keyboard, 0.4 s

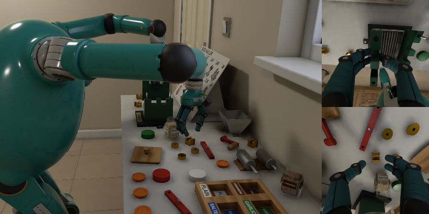R 113 407 987, -1 100 -1, -80 -1 -59, 43, tips 0 -31 145, 12 30 147, -12 29 146. L -15 326 1281, -1 100 3, 13 3 -99, 9, tips 0 13 145, 12 -13 146, -12 -13 146. Base. Camera 1284, 1 32 95, 100 -2 0

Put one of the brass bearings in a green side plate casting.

R> x1 L> a1 f53 x9
